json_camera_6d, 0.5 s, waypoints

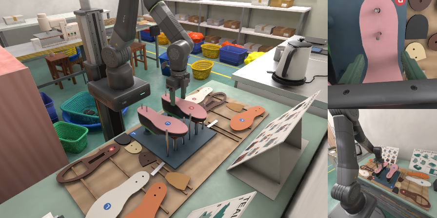R 65 -43 942, 3 83 55, 67 -43 60, 64. Base. Camera 650, -3 -83 -56
{"arm": {"position": [0.065, -0.043, 0.942], "rotation": [-0.738, -0.352, 0.576, 0.674, -0.428, 0.602], "gripper": 0.064}, "base": [0.000, 0.000, 0.000]}

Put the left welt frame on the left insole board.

{"arm": {"position": [0.092, -0.087, 0.941], "rotation": [-0.876, -0.240, 0.419, 0.482, -0.500, 0.719], "gripper": 0.072}, "base": [0.000, 0.000, 0.000]}
